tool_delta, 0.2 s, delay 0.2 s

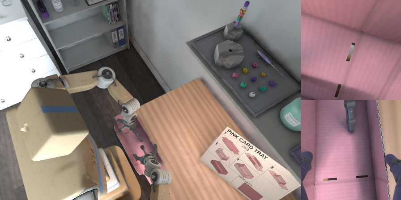R 4 1228 314, -14 81 58, 90 -14 41, 116, tips 0 -69 147, 0 63 149. L -102 1302 455, -6 100 -8, -76 1 65, 126, tips 0 102 126, 0 -102 128. Base. Camera 2058, 2 88 47, 100 -3 0

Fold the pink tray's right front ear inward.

R464494436471505502510t500468480i500540479 L502503509496500499500t500497503i500509506 B500500500
